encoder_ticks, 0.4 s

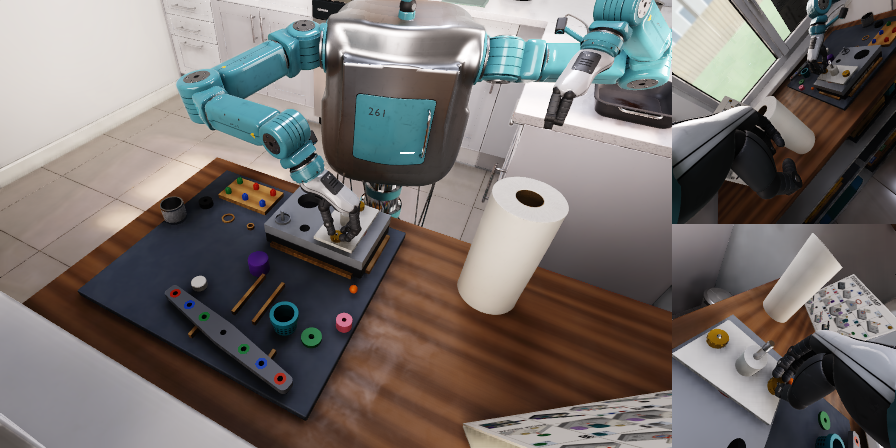R joints 87 40 -78 99 91 -61 -13, 502 -89 103, 0 0 -100, 35 94 0, 7, tips 7 36 122, 23 54 123, 5 60 124. L joints 127 89 -77 134 109 -85 22, 328 298 280, 0 0 -100, -87 50 0, 12, tips 17 -27 106, 18 -66 108, 7 -43 74. Torso joints 306. Base. Camera 1066 -28 650, -72 -9 -68, -14 99 2
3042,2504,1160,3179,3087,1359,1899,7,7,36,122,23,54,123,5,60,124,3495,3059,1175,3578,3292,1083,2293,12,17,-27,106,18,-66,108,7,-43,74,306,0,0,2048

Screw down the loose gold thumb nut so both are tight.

3041,2506,1160,3187,3070,1364,1928,0,19,63,110,21,45,119,5,45,117,3495,3057,1174,3576,3290,1083,2294,13,17,-27,107,18,-66,108,7,-44,74,306,0,0,2048
